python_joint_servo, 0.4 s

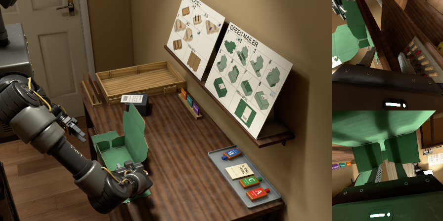R joints 36 30 -79 76 -26 26 23, 419 -30 843, -3 94 -35, -100 -3 -1, 37. L joints -2 55 -68 76 17 35 105, 304 337 765, 54 -73 -42, 4 52 -85, 64. Torso joints 885. Base. Camera 131 -1293 1969, 30 78 -55, 93 -36 0
right.servo_j([0.624, 0.518, -1.387, 1.318, -0.460, 0.461, 0.405])
right.gripper.move(0.037)
left.servo_j([-0.033, 0.961, -1.193, 1.331, 0.292, 0.606, 1.831])
left.gripper.move(0.064)
torso.move(0.885)
base.move(0.000, 0.000, 0.000)

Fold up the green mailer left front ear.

right.servo_j([0.620, 0.513, -1.392, 1.304, -0.460, 0.460, 0.402])
left.servo_j([-0.064, 0.926, -1.159, 1.272, 0.311, 0.634, 1.884])
